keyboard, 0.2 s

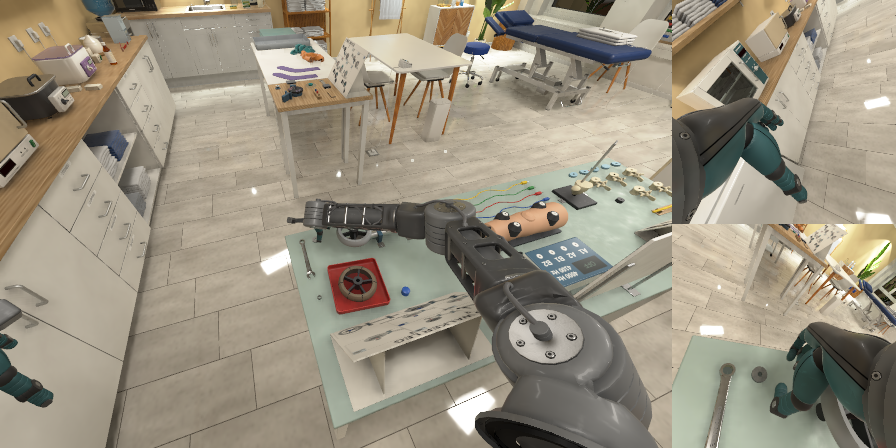R -53 723 630, 1 100 -1, 16 1 99, 25, tips 16 19 107, 17 73 107, 6 44 74, -10 40 66. L -409 376 91, 0 100 0, 86 0 -51, 96, tips 15 12 123, 21 -106 124, 4 -106 125, -13 -107 122. Head -60 47. Camera 767, 0 73 68, 100 0 0

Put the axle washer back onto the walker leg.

R> thumb 0 -4 0 index -1 6 2 middle 0 0 3 ring 0 0 3
